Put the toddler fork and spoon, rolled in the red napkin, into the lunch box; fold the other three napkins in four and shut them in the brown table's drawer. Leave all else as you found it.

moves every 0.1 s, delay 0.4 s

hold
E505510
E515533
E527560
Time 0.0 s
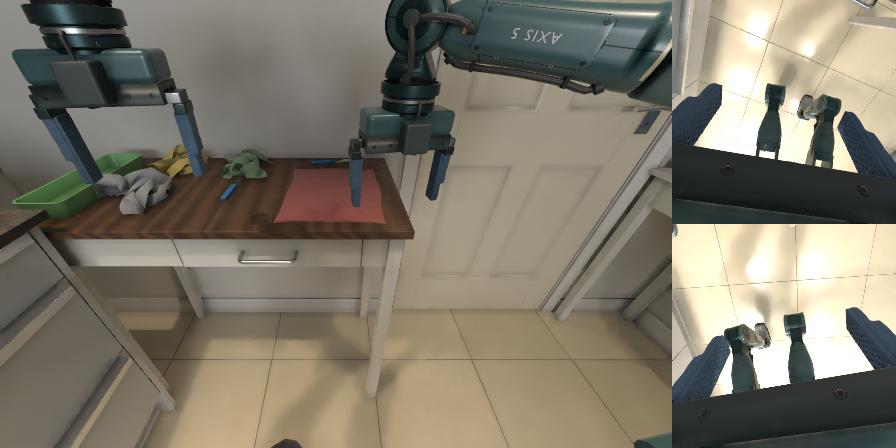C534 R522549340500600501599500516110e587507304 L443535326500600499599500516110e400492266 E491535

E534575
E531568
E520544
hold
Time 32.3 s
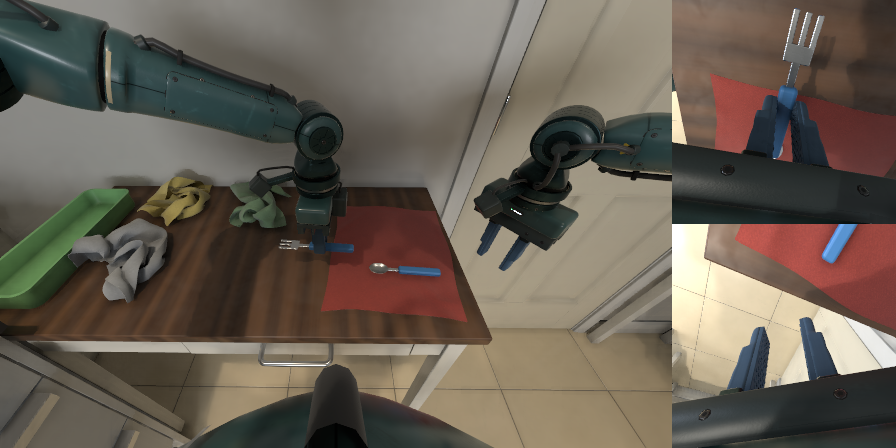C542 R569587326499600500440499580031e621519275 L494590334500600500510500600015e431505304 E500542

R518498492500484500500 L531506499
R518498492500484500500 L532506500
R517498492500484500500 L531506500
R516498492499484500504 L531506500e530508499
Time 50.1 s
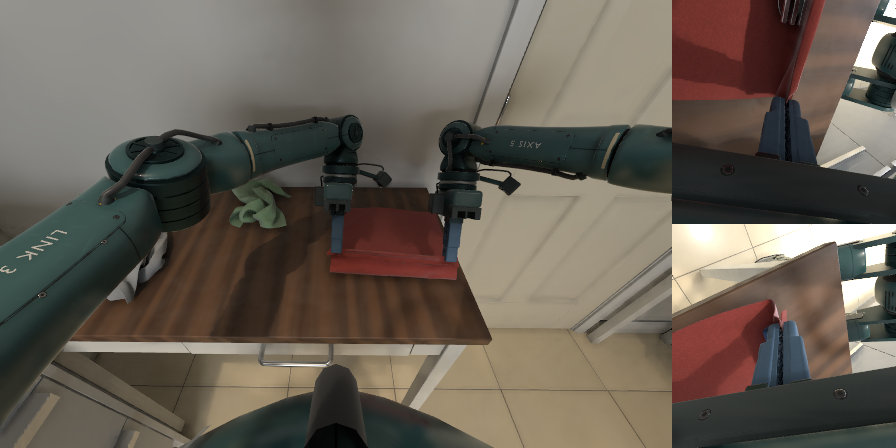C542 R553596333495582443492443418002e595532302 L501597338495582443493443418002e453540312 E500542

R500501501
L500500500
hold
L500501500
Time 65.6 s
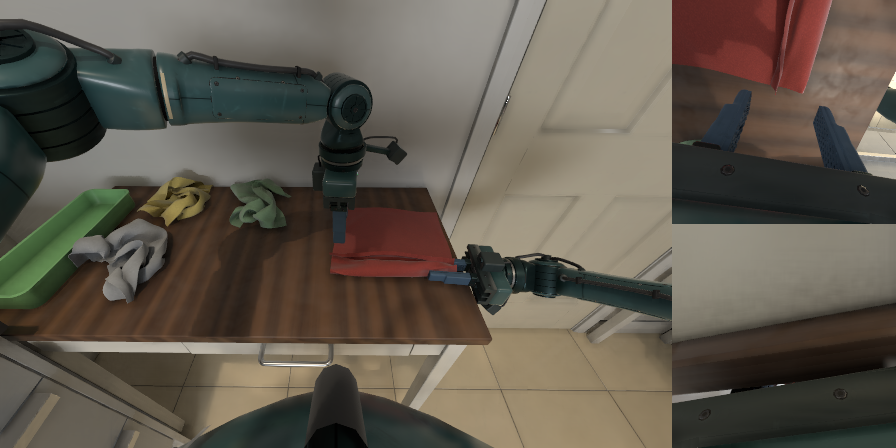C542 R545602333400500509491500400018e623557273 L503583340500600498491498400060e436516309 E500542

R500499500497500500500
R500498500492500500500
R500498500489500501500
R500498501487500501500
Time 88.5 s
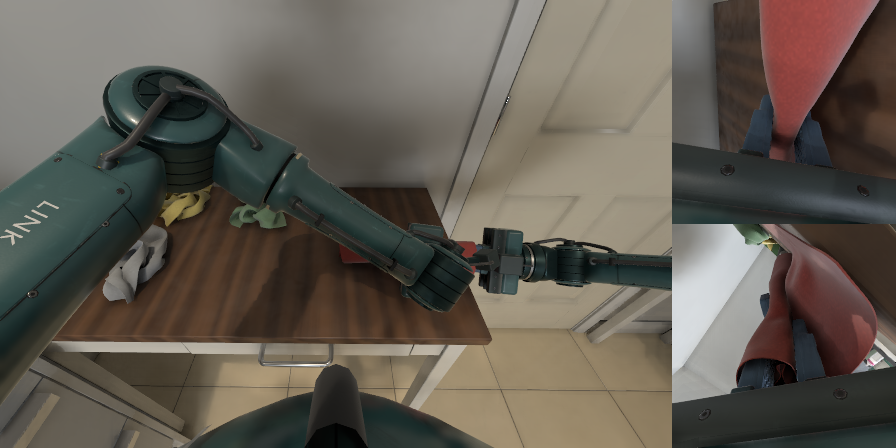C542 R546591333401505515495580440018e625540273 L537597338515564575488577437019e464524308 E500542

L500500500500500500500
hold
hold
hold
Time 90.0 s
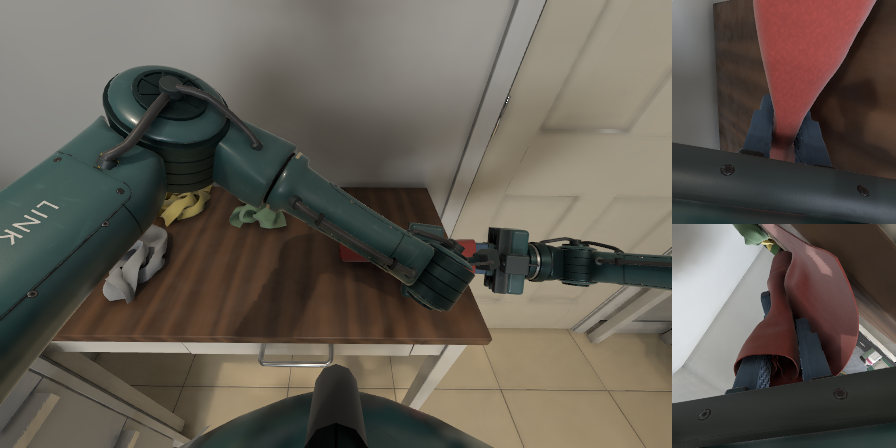C542 R549591332401505514495580440024e626540271 L537597338515565575488576437018e464524308 E500542

R510500498e500495499
R511499498e501495497
R514499498e501498498
R515499498e501498498
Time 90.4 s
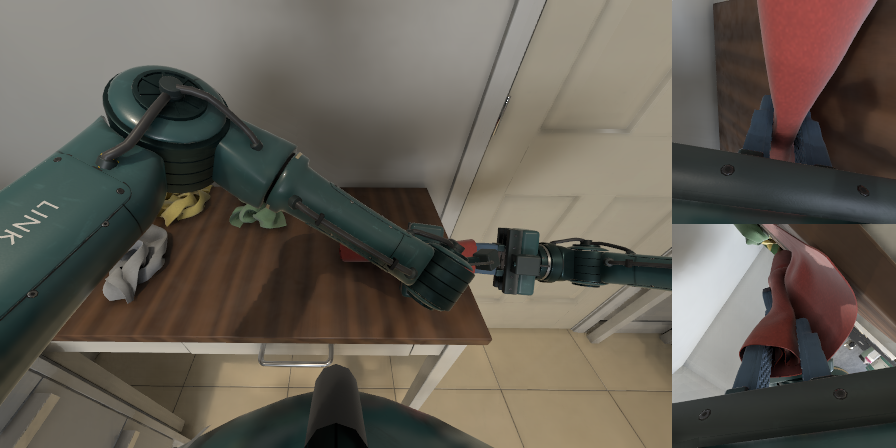C542 R553590332401505514496580440024e627540270 L537597338515565575488576437018e464524308 E500542

R516499498e501498498
R516499498e501498498
R515500498e501497497
R514500497e501498498
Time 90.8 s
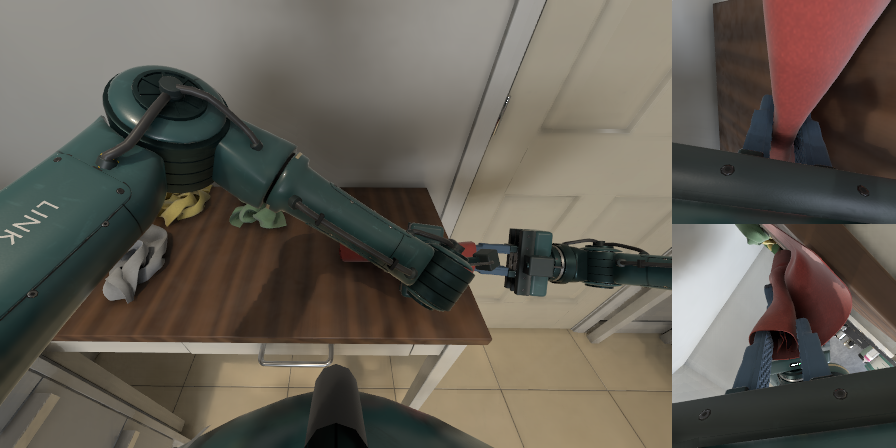C542 R558590331401505514495580440024e627538269 L537597338515565575487576437018e464524308 E500542

R513499498
R510500499
R506500499
hold
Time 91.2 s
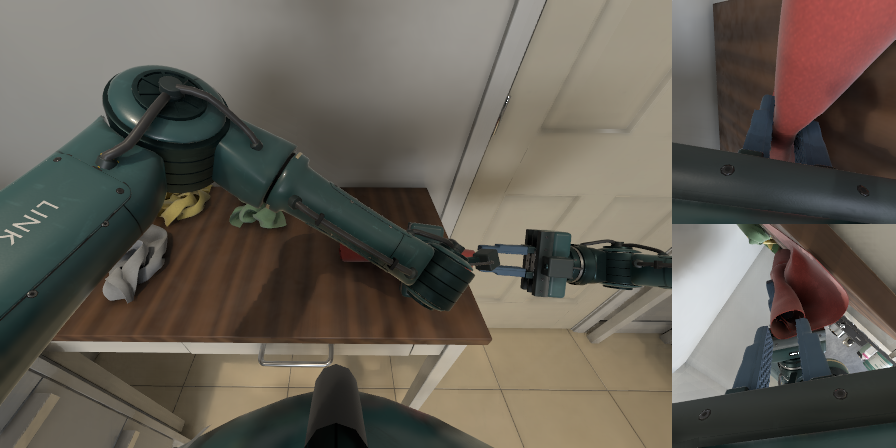C542 R565590330401505514496580440024e628536267 L537597338515565575487576437018e464524308 E500542

R500500500
hold
hold
hold
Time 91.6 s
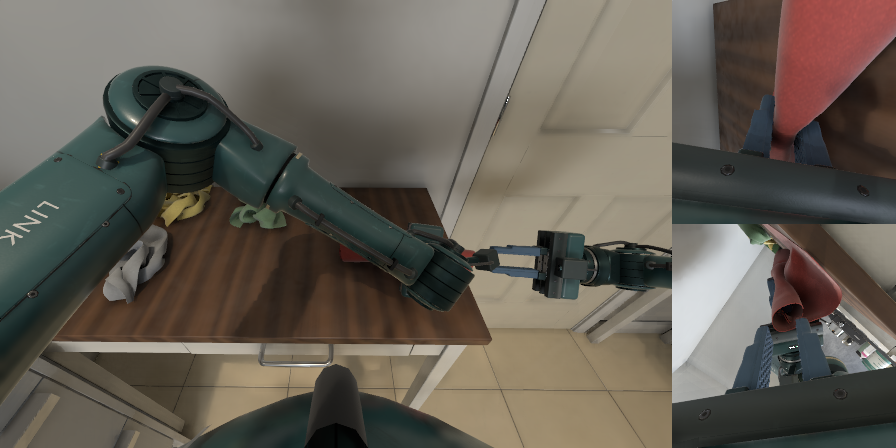C542 R569590329401505514496580440024e628536266 L537597338515565575487576437018e464524308 E500542

R500499500518499498503e504509493 L500500499499500500500
R500499500537498495504e506517486 L500500498498499500500e500501500
R501500499543497493500e506518485 L500500498496499501500e500499500
R501500500543498493504 L500501497495499501500
R500500500544498494500 L499501497495499501500
R499500500544497494503 L499501497494499501500
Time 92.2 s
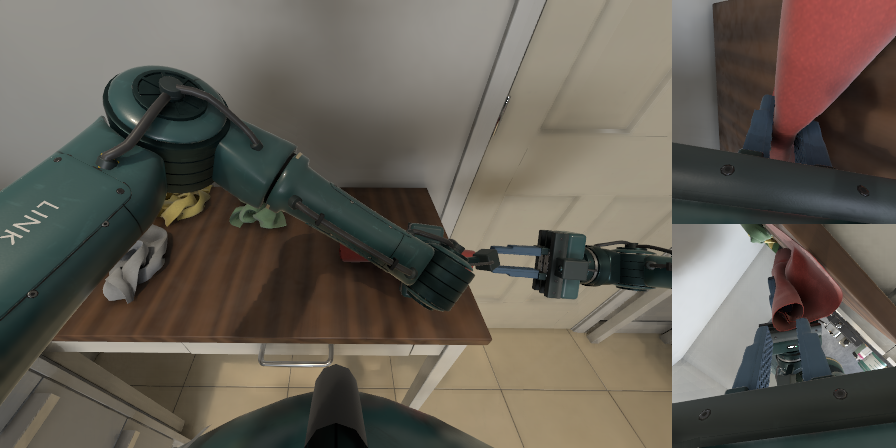C542 R569589329401505514497586449027e629538265 L537597338515565575487576436018e464524308 E500542

R500500500543497494500 L500502497493499501500
R500500500543498494504 L500502496493499501500
R500500500544498494500 L499502496493499501500
R500500500544498494504 L499502496492499501500
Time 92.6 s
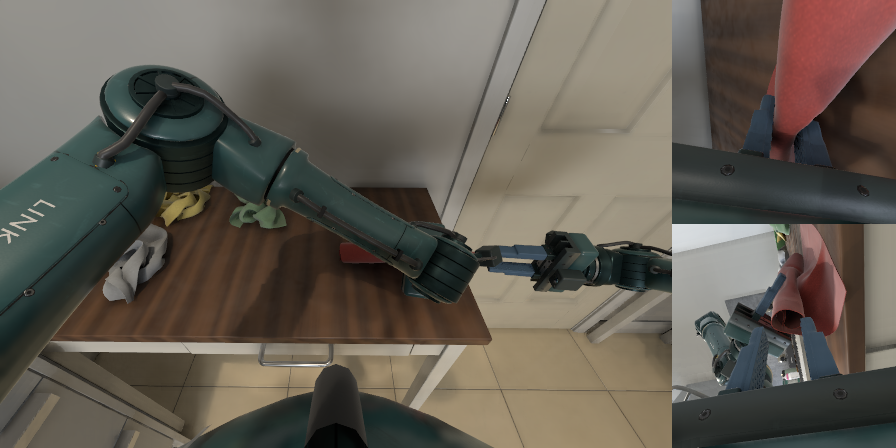C542 R569590329401505514507599512032e630543261 L537597336513570570487571431018e463524308 E500542

R500500500544498494500e500500501 L500502496492499501500
R500500500543498493505 L500502496492499502500
R500499500543497493500 L500502495491499502500
R501500500543497494504 L499503495491499501500
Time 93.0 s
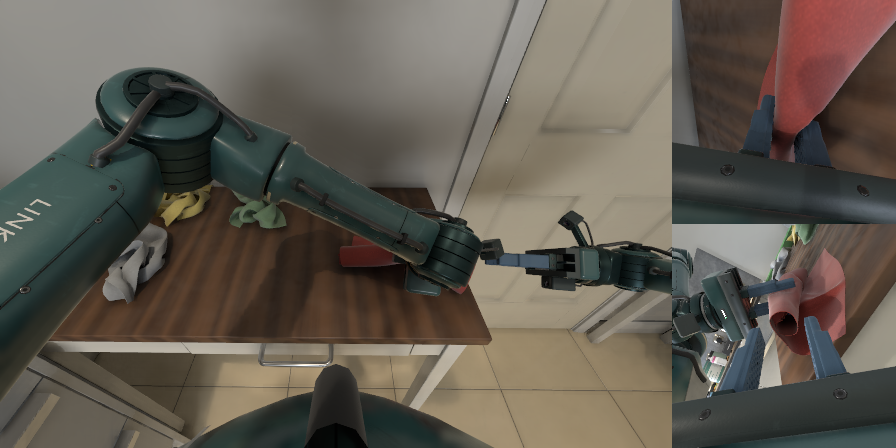C542 R569590329401505514513570570039e630545260 L537598335511577563487564424018e462524309 E500542

R500500500544498494500 L499503495491499501504
R500500500544498494505 L500503495491499501500
R500500500543498494500 L500503495491499501500
R500501500544498494504 L500503495491499501500
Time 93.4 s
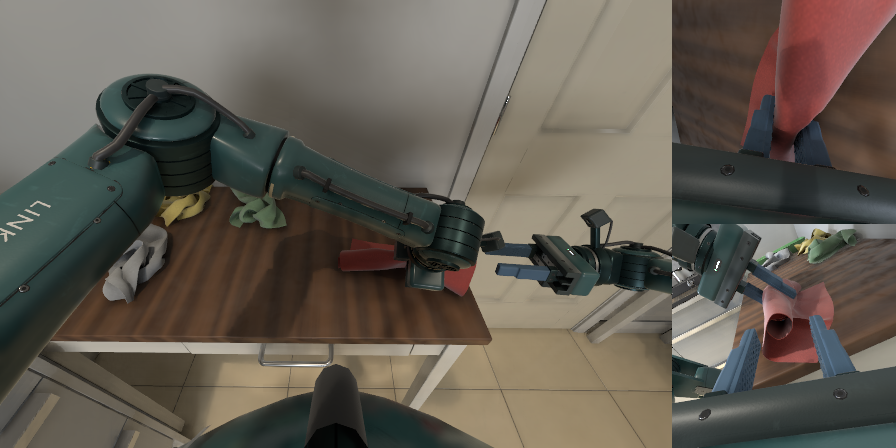C542 R569590329401505514514511598048e631546259 L537599333508585552487553416018e462526309 E500542

R500500500544497494500 L499503495491499501500
R500500500543497493504 L500503494491499501500
R499500500544498494500e500499500 L500503495491499501500
R500500500544498494504 L500503495491499501500
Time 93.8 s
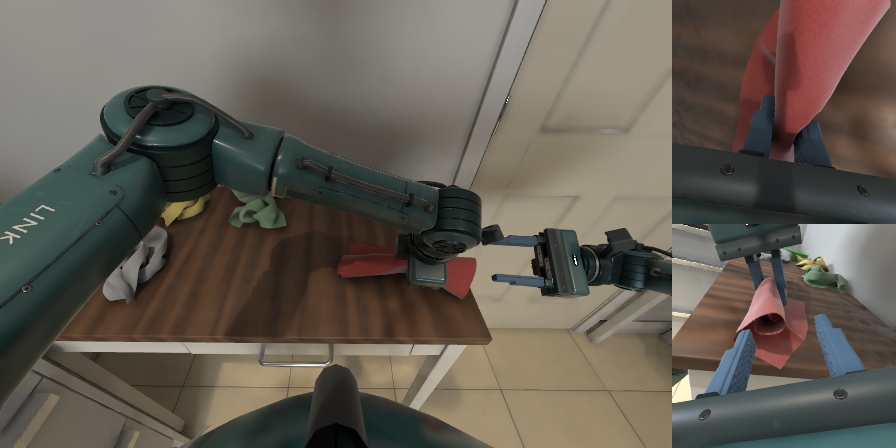C542 R569590329401505514509447584057e631547258 L536600331506591540488541409018e461528310 E500542

R500500500544498494500 L499503495492499501500
R500500500544498494504 L500503496492499501500
R500500500543497494500 L500504496493499501500
R500500500543497493503 L500504496493499501500
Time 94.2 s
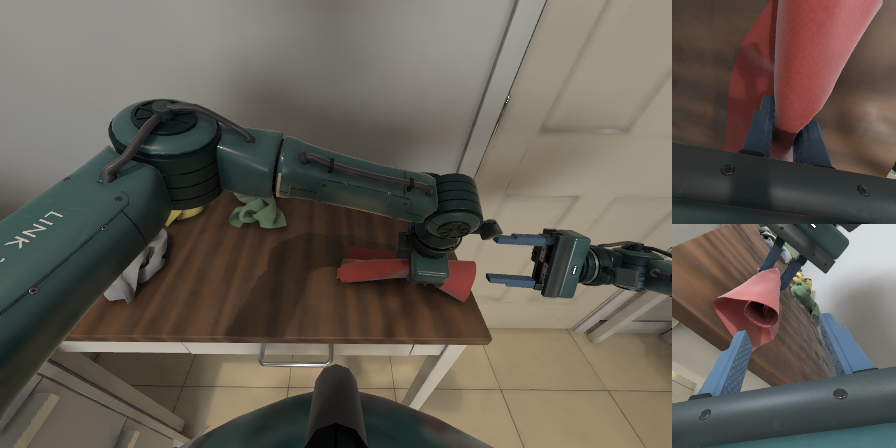C542 R569590329401505514500406533065e631548257 L536602328504596527488527405018e461531310 E500542

R500500500544498494500 L500503496493499501500e502501499
R500500500544498494500 L500502496494499500500e503503500
R500500500543498494500 L500502497495499500500e500503500
R500500500543497494504 L499502497495499500500
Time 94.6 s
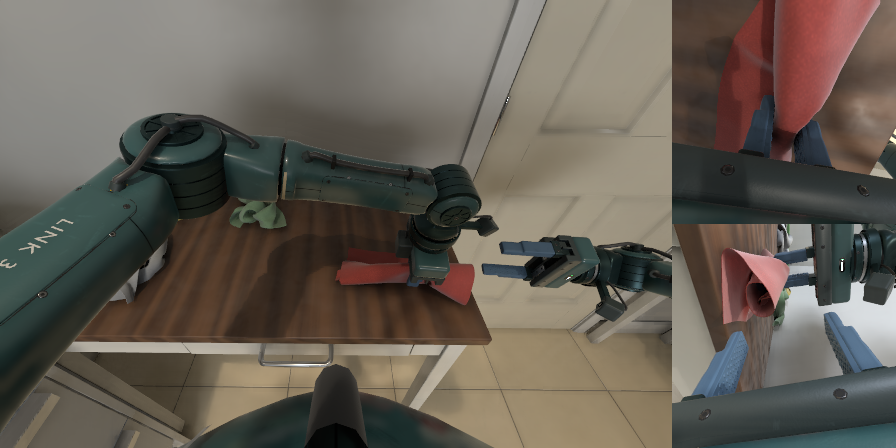C542 R569590329401505514491406468073e631550257 L536603326502599515489515402018e461534310 E500542

R500500500544497494500 L499502497495500501500
R500500500541498494500e500500501 L500502498496500501500
R500500500525499496500
hold
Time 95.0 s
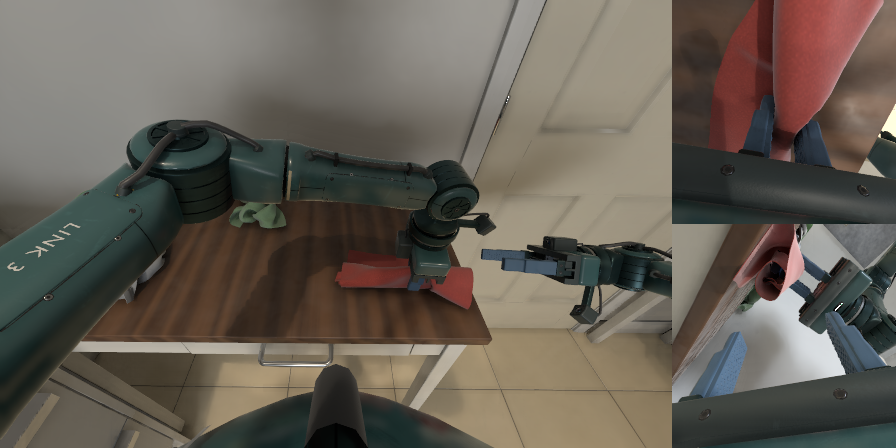C542 R569590329401505514485447417076e631551256 L536604325501600506491506401018e462535310 E500542

R500500499501500500500
hold
R500500500
hold
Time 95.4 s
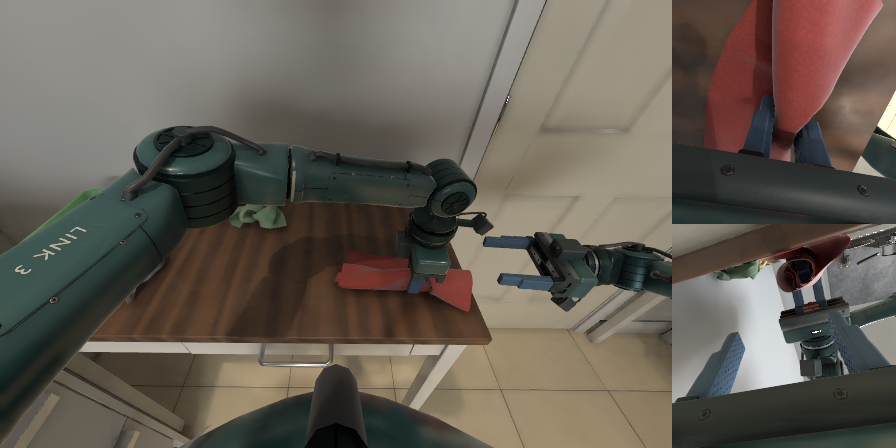C542 R569590329401505514486499401080e631551256 L536605324500600500491500400018e463536310 E500542

R499501499
R497502497500499501500
R497503497
R497504497500499501503
R497503496500499501500
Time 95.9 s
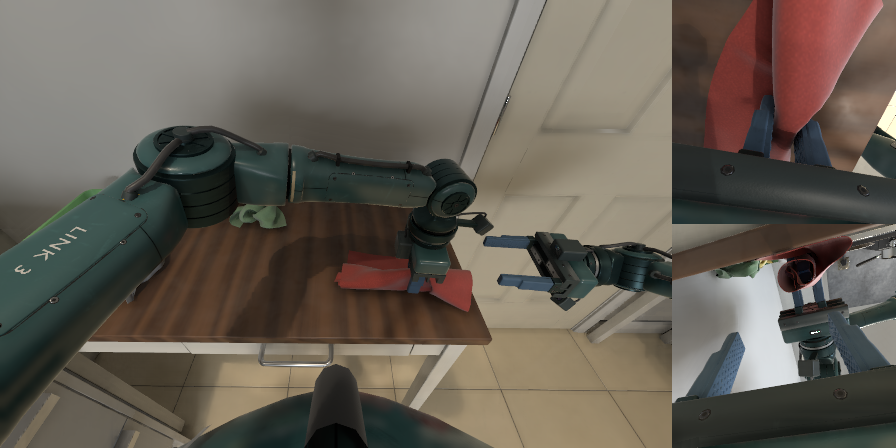C542 R569590329401505514486500401080e631551256 L536605324500600501491501400018e463536310 E500542

R497503496
R497503497
R497504497500499501500
R496504497
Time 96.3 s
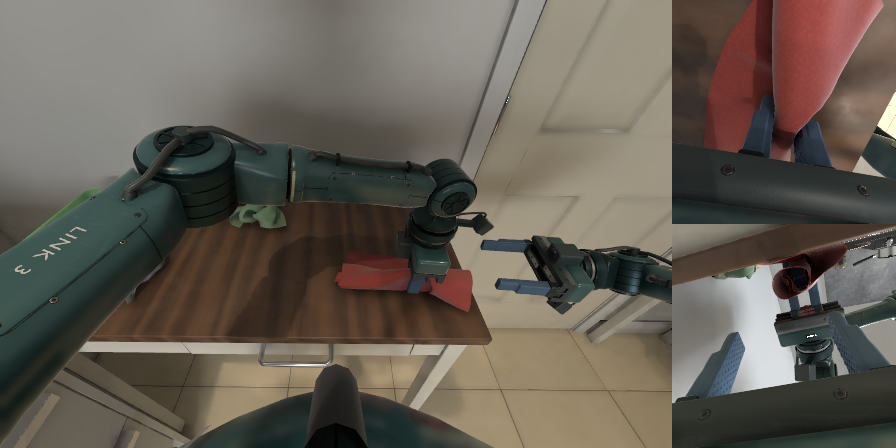C542 R568591328401504513487500401083e631551256 L536605324500600501491501400018e463536310 E500542

R496503497
R497503497
R497503496500499501500
R496503496
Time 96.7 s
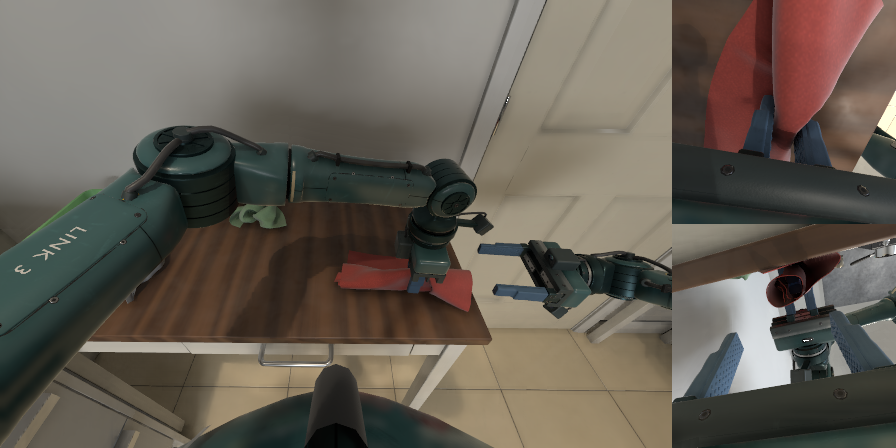C542 R567593326401503512488500401083e631552256 L536605324500600501491501400018e463536310 E500542

R496503497
R497503497
R497503497500499500500
R496503497500499501500
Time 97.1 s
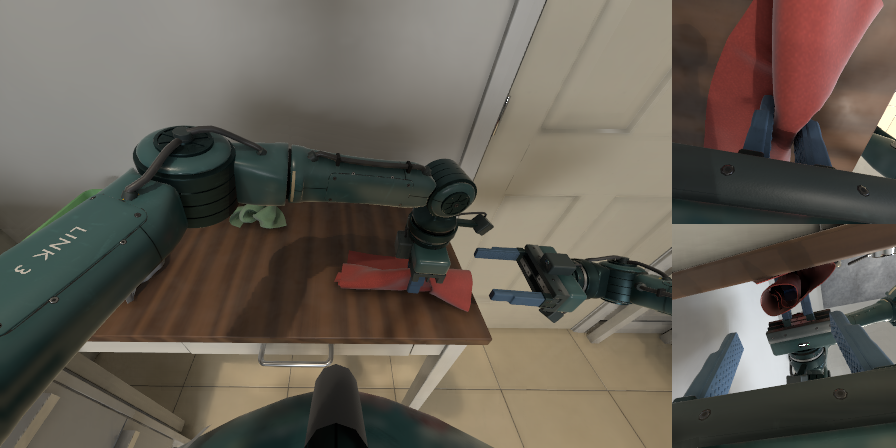C542 R565594325401502511489500401083e631553256 L536605324500600501491501400018e463536310 E500542

R495503498
R495502498
R496502497500499501500
R496502497
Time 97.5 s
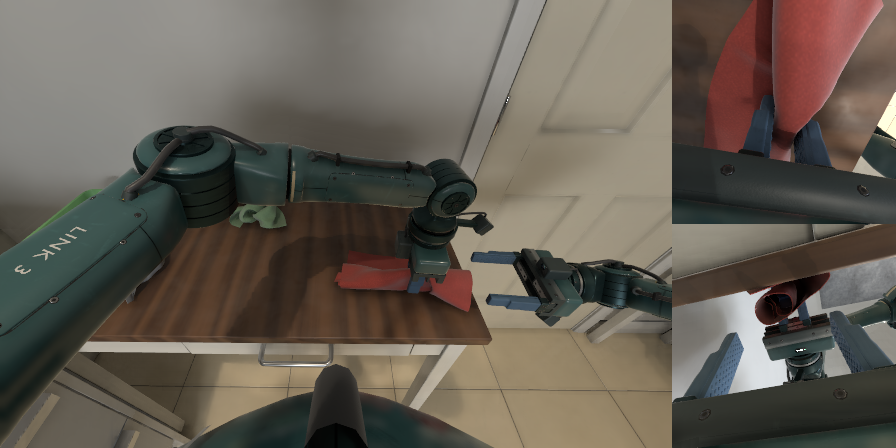C542 R563595324401501510490500400083e630553256 L536605324500600501491501400018e463536310 E500542

R495502499
R494501500
R494500500
R494500500
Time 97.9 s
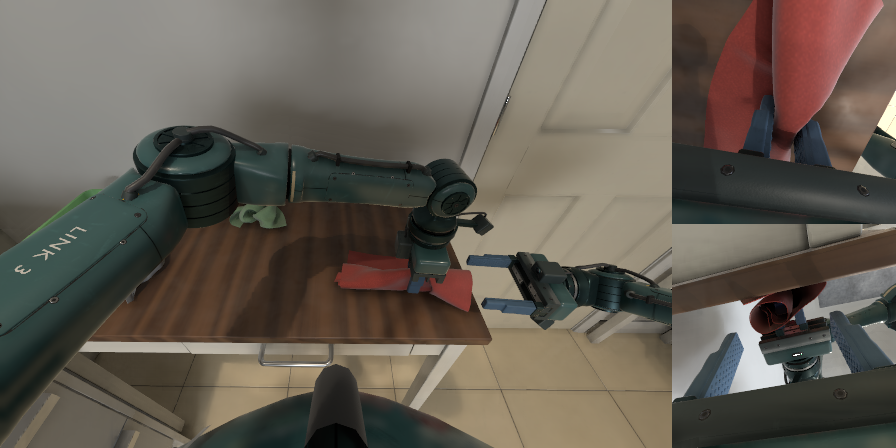C542 R562596322400500509491499400083e630554257 L536605324500600501491501400018e463536310 E500542

R495500501
R495501501
R494501500
R494500500
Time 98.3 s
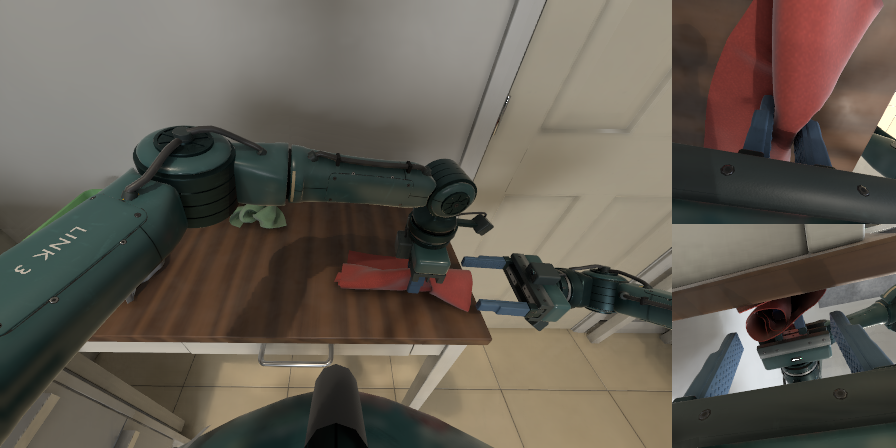C542 R559597322400500509491499400083e630555257 L536605324500600501491501400018e463536310 E500542

R494500501
R495500501
R495500500
R494500500
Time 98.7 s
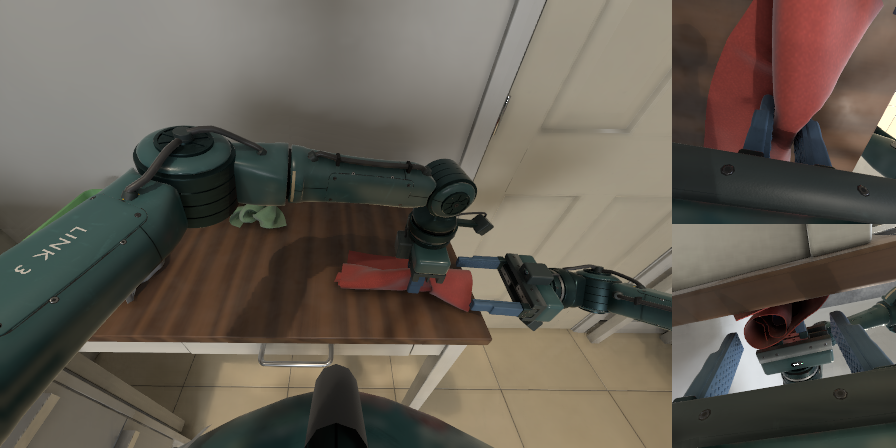C542 R556597322400500509491499400083e630555258 L536605324500600501491501400018e463536310 E500542

R494501501
R494501501
R495500500
R495500500
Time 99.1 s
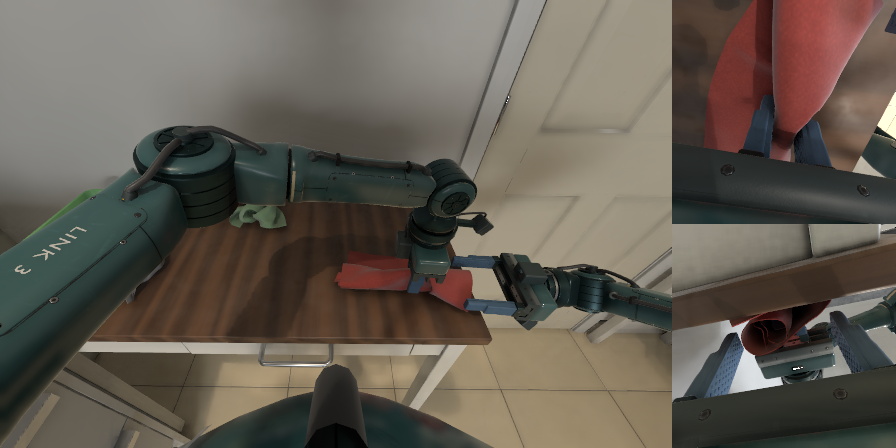C542 R554597323400500509491499400083e629556258 L536605324500600501491501400018e463536310 E500542

R495500501
R494500501
R494500500
R494501500
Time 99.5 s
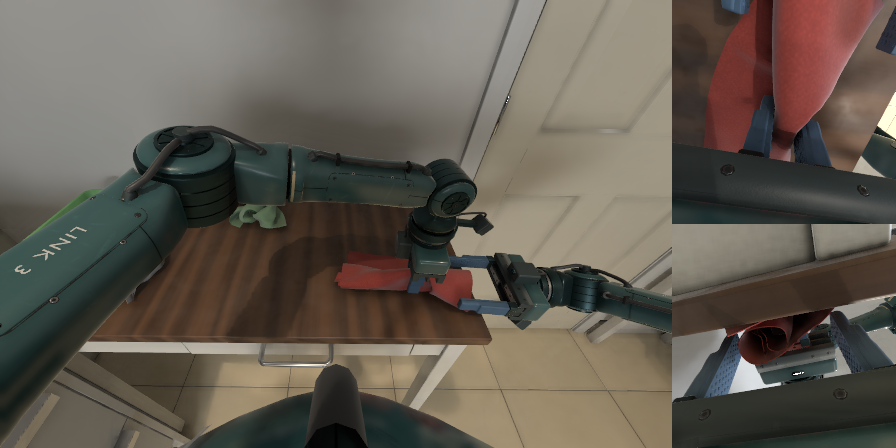C542 R552597323400500509491499400083e629556259 L536605324500600501491501400018e463536310 E500542

R495501501
R495500501
R494500500
R494500500
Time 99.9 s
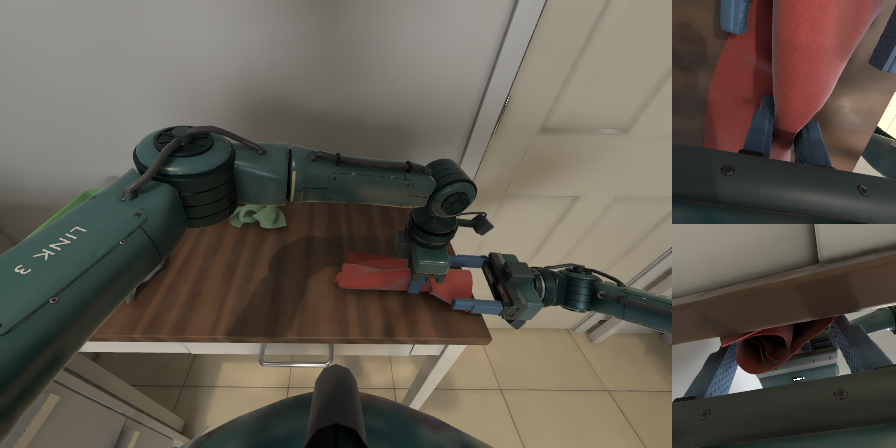C542 R549597323400500509491499400083e629557260 L536605324500600501491501400018e463536310 E500542

R495500501
R497500501
hold
hold
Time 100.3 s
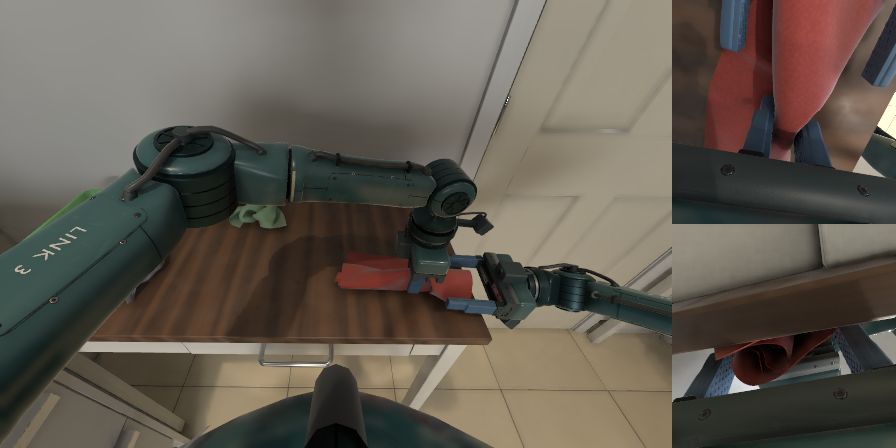C542 R547597323400500509491499400083e628557260 L536605324500600501491501400018e463536310 E500542

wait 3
R500500500500500500497
hold
R500500500500500500497
hold
R500500500500500500497
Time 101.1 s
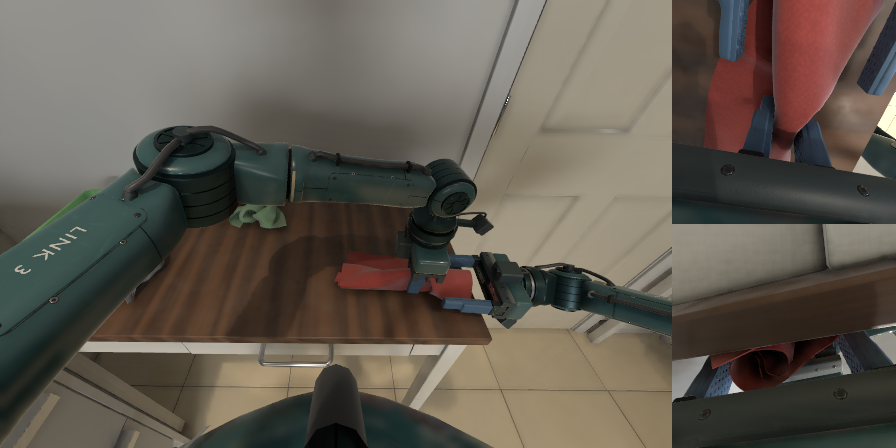C542 R546597324400500509491499400083e628558261 L536605324500600501491501400018e463536310 E500542

hold
R500500500500500500497
hold
R500500500500500500497
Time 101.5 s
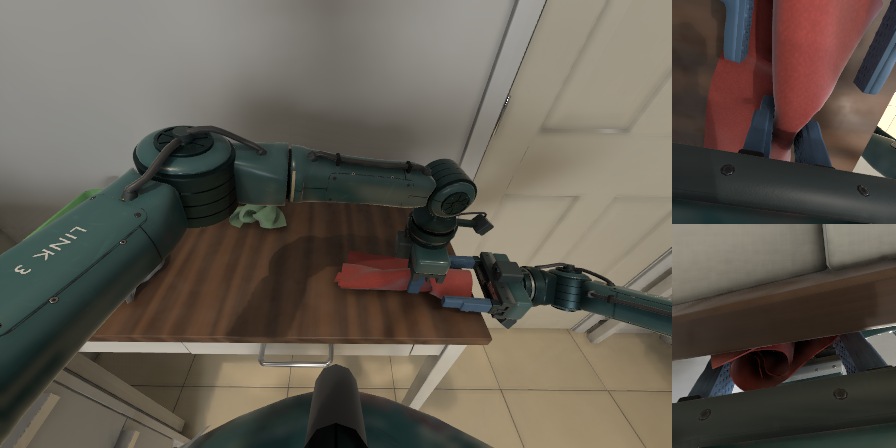C542 R546597324400500509491499400077e628558261 L536605324500600501491501400018e463536310 E500542

hold
R500500500500500500497
hold
R500500501500500500497
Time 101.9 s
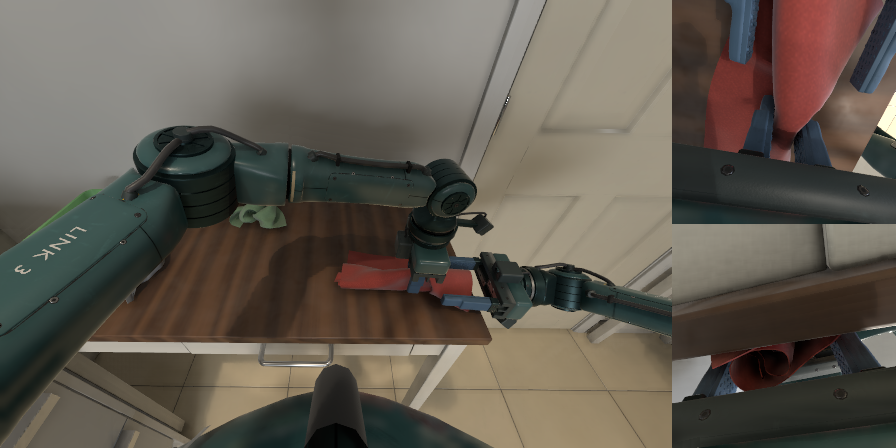C542 R546597324400500509491499400071e628558261 L536605324500600501491501400018e463536310 E500542

hold
R500500500500500500497
hold
R500500500500500500497
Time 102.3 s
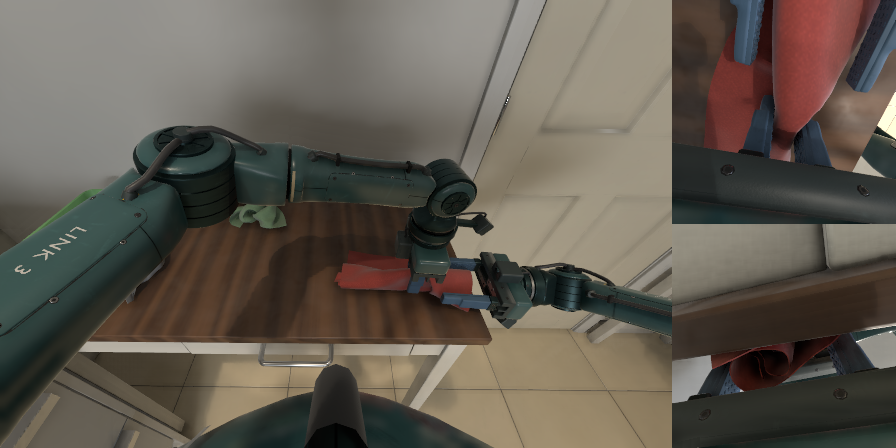C542 R546597324400500509491499400065e628558261 L536605324500600501491501400018e463536310 E500542

hold
R500500500500500500497
hold
R500500500500500500497
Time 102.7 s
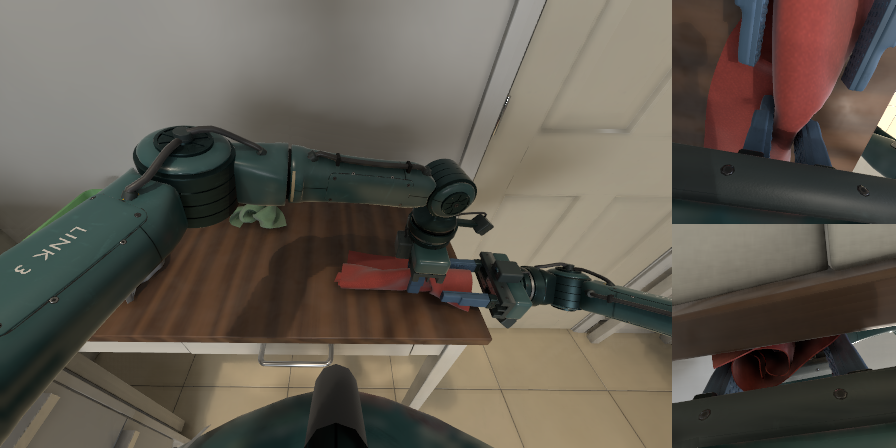C542 R546597324400500509491499400059e628558261 L536605324500600501491501400018e463536310 E500542

hold
R500500500500500500497
hold
R500500500500500500497
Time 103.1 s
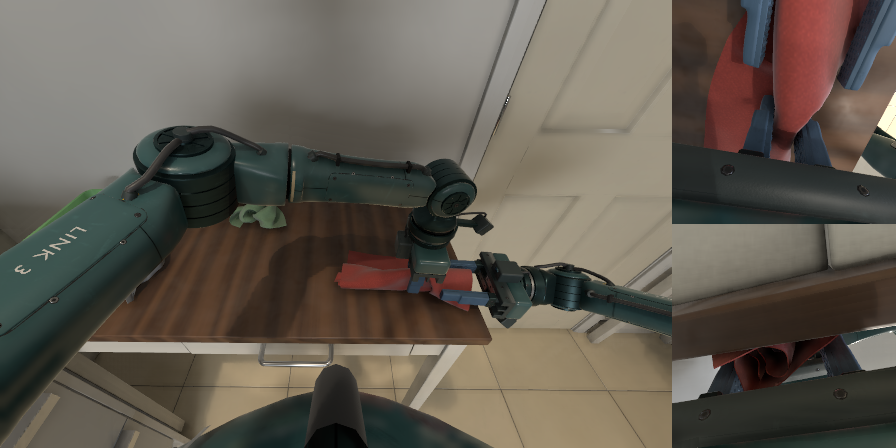C542 R545597324400500509491499400053e628558261 L536605324500600501491501400018e463536310 E500542

hold
R500500500500500500497
hold
R500500501500500500497
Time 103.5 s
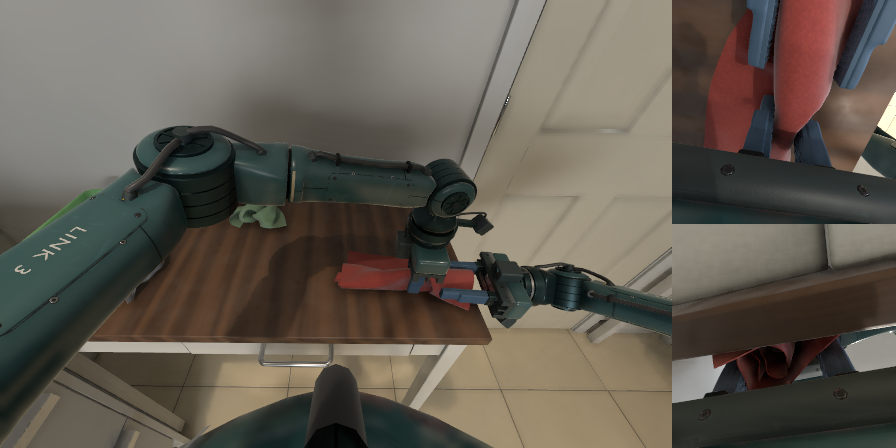C542 R545597324400500509491499400047e628558261 L536605324500600501491501400018e463536310 E500542

hold
R500500500
R500500500500500500497
hold
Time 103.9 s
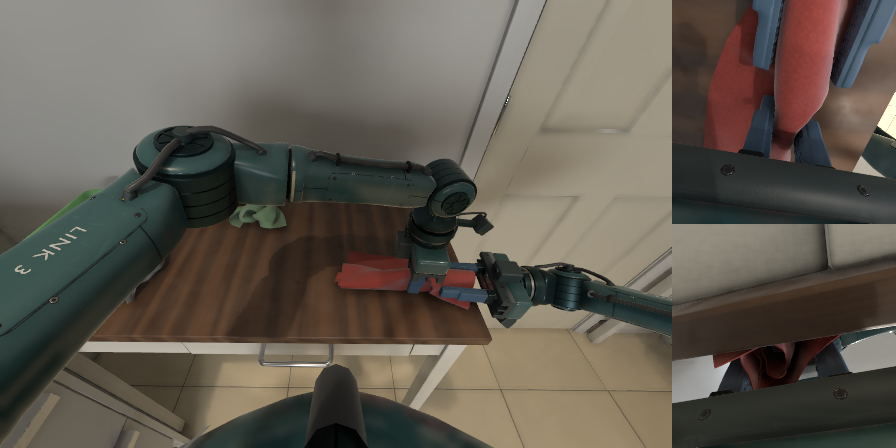C542 R545597324400500509491499400041e628558261 L536605324500600501491501400018e463536310 E500542

R500500500500500500497
hold
R500500500500500500497
hold
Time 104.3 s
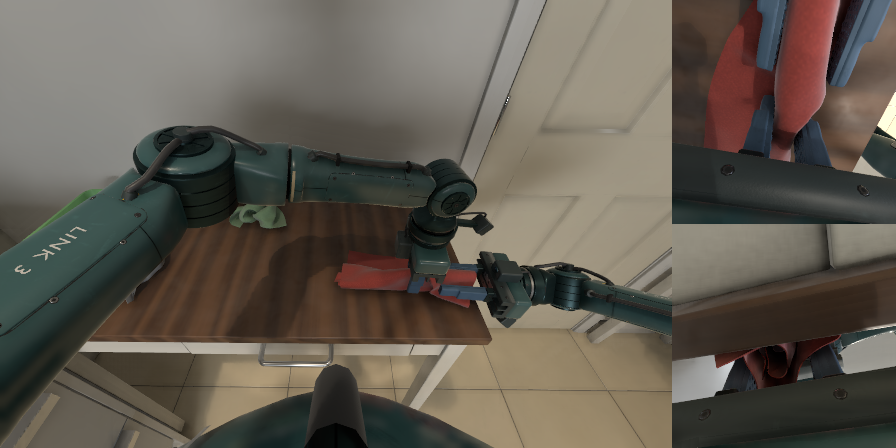C542 R546597324400500509491499400035e628558261 L536605324500600501491501400018e463536310 E500542

R500500500500500500497
hold
R500500500500500500497
hold
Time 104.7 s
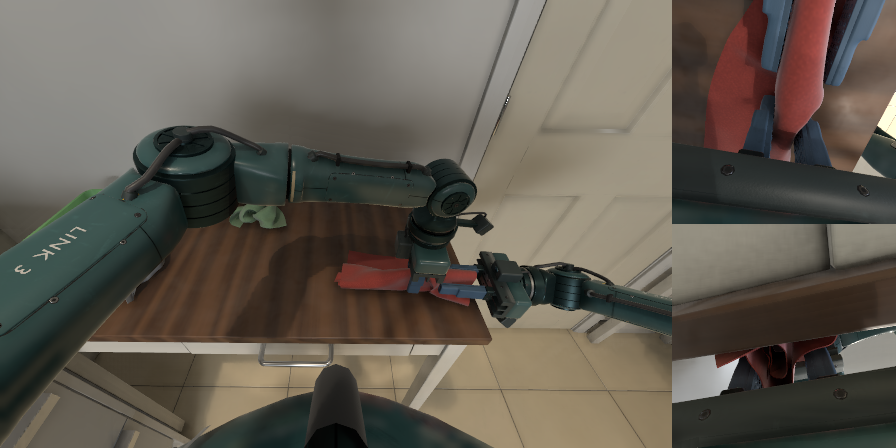C542 R545597324400500509491499400029e628558261 L536605324500600501491501400018e463536310 E500542

R500500500500500500497
hold
R500500499500500500497
hold
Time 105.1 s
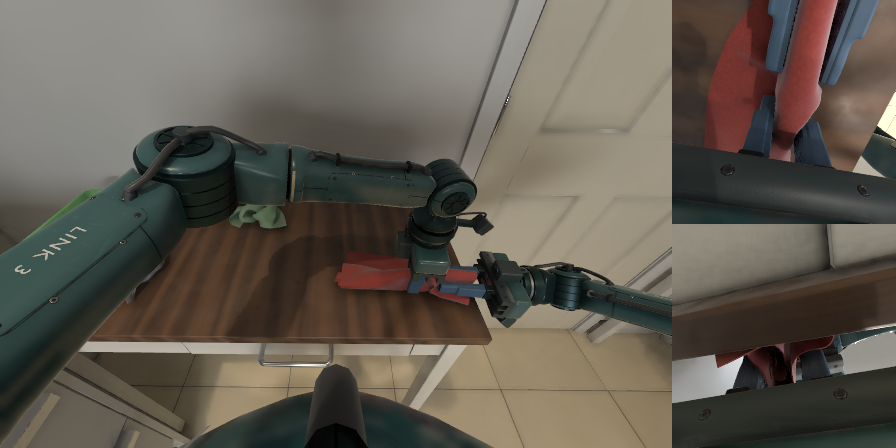C542 R546597324400500509491499400023e628558261 L536605324500600501491501400018e463536310 E500542

R500500499500500500497
hold
hold
hold
